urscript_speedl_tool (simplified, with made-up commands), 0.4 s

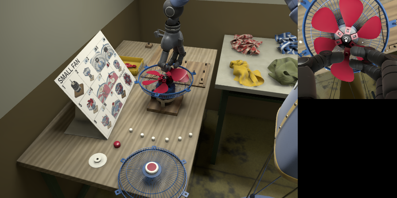R 71 576 938, -2 100 3, 65 -1 76, 10, tips 0 -18 159, 15 15 160, -15 15 160. Base. Camera 782, -3 62 78, 100 4 0

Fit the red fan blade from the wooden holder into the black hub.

speedl(in_tool([-0.008, -0.013, 0.043, 0.01, -0.01, -0.12]), a=5)
rq_move(255)
set_thumb([0.000, -0.002, 0.001])
set_index([0.000, 0.002, 0.001])
set_middle([0.000, 0.002, 0.001])
set_base([0.000, 0.000, 0.000])
